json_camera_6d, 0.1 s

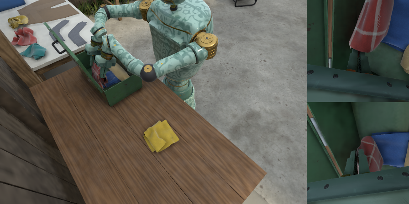R -386 -244 1090, -36 77 54, 69 -17 70, 6. L -306 -161 1030, -35 77 53, 70 -17 70, 4. Base. Camera 863, -2 -59 -81
{"right": {"position": [-0.386, -0.244, 1.090], "rotation": [-0.626, -0.622, 0.471, 0.693, -0.166, 0.702], "gripper": 0.006}, "left": {"position": [-0.306, -0.161, 1.030], "rotation": [-0.628, -0.613, 0.479, 0.697, -0.169, 0.697], "gripper": 0.004}, "base": [0.000, 0.000, 0.000]}

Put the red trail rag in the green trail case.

{"right": {"position": [-0.371, -0.247, 1.106], "rotation": [-0.623, -0.625, 0.470, 0.708, -0.194, 0.679], "gripper": 0.007}, "left": {"position": [-0.290, -0.163, 1.046], "rotation": [-0.623, -0.617, 0.481, 0.712, -0.194, 0.674], "gripper": 0.000}, "base": [0.000, 0.000, 0.000]}
